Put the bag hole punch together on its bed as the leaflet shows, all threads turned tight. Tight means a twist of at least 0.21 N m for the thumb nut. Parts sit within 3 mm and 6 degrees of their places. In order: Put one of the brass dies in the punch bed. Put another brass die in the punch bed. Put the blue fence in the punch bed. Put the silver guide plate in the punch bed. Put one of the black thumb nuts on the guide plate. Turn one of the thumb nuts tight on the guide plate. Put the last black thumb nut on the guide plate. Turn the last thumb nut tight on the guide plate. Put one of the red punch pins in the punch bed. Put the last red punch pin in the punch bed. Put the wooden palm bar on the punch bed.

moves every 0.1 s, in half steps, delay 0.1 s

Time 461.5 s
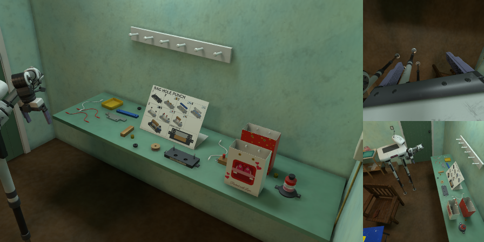C531 R332704577515598509595487473110e298675654

hold
R500496500
R500488500e500488500
R500474500e500474500
R500462500e500462500
R500452500e498456500
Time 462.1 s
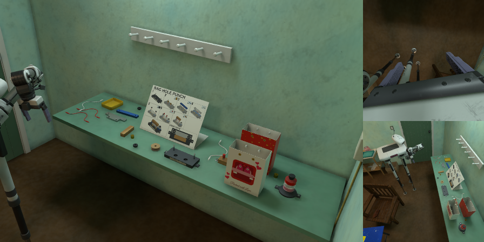C531 R332699577516598509595487473110e298671654

R500448500e499452498
R500450500e499454498
R500458500e500458500
R500460500e500460500
R500462500e500460500
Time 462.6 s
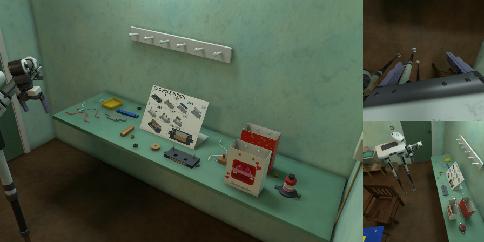C531 R332686577516598509595487473110e298659654

R500462500e500460500
R500460500e500460500
R500460500e500460500
R500460500e500460500
R500460500e500458500
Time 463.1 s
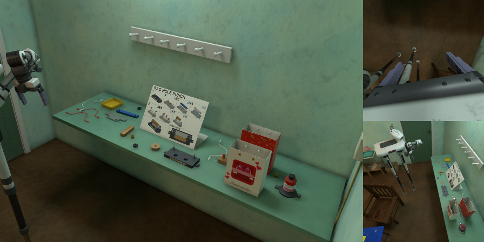C531 R332676577516598509595487473110e298649654

R500460500e500458500
R500458500e500458500
R500460500e502460500
R500458500e500458500
R500460500e500460500
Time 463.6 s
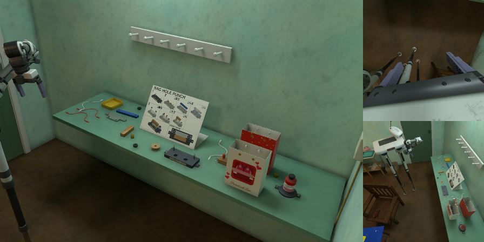C531 R332666577515598509595487473110e298638654

R500468500e501464502
R500482500e503474505
Re501488502
hold
hold
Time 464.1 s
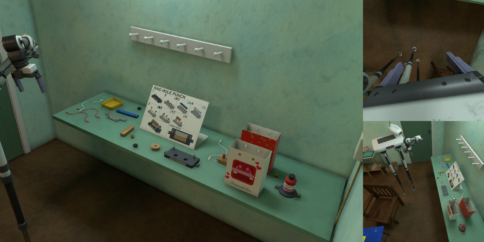C531 R332662577515598509595487473110e298633654

hold
hold
R507508506499502496460
R515520514498504491460
R527536523499506487460
R536550531498508483500
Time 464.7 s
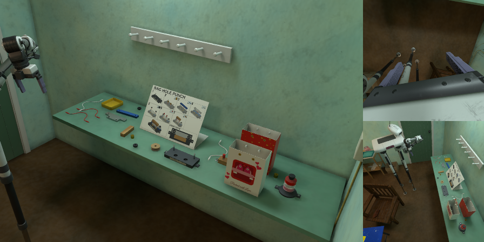C531 R334665579520598507594483471110e297637657

R547564538498512481500
R551570543499514477460e458554546
R551568543501514480466e453546540
R544562541502512482500e461548534
R538552532504512484500
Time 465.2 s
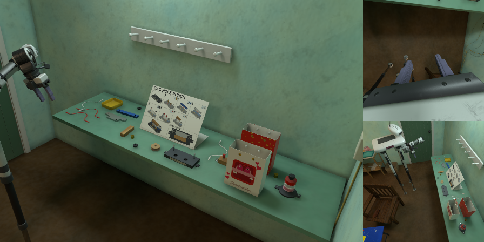C531 R347681589536593504587468462046e289651667

R531542526503508488500
R522528520502506492500
R513518513501504494500
R507510506
hold
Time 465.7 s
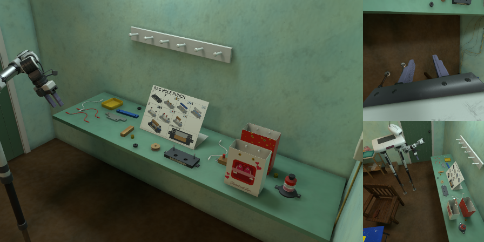C531 R353690594544590503581462456046e286657670

hold
hold
B502499498
B508495494
B518489487
B528483480
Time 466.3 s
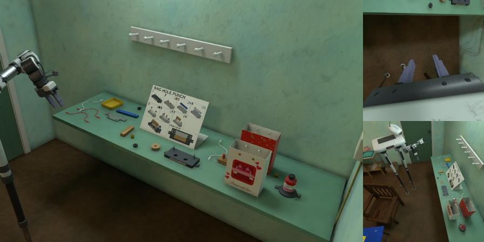C531 R356689594544590503580462455046e291657672

B537478474
B545473468
B551469463
B556465460
B559463458
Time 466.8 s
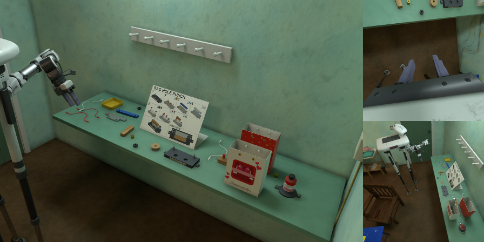C531 R382690601544590498575462446046e326657685

B560462456
B560462456
B558463457
B555465459
B551469463
